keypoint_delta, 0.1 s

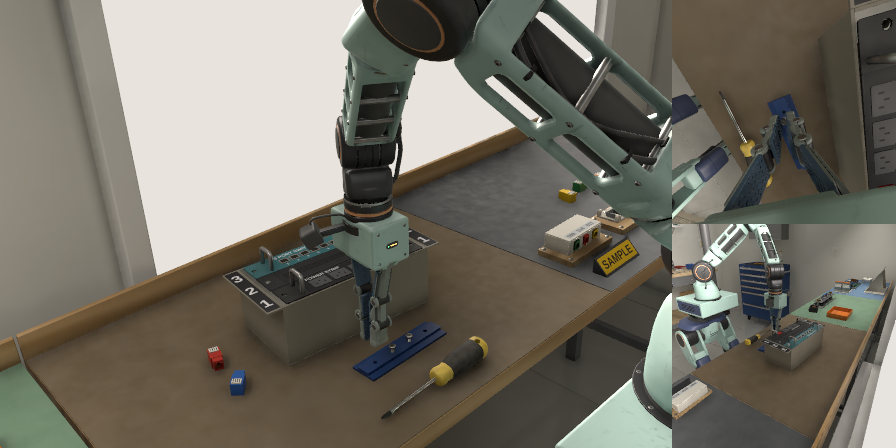R 16 571 826, 0 100 0, -57 0 82, 9. Base. Camera 639, -3 44 90, 100 6 0

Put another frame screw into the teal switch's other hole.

R500446500495500507505500493 B500500500
